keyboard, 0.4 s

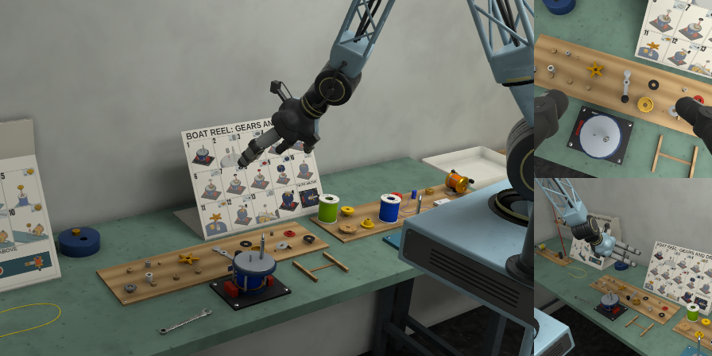R 36 602 1529, -49 77 40, 65 2 76, 103, tips 0 -65 176, 30 125 157, 0 62 178, -30 125 157. Base. Camera 926, 3 40 92, 100 -7 0

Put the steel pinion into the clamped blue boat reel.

> a12 f3 s6 k1 e3 l2
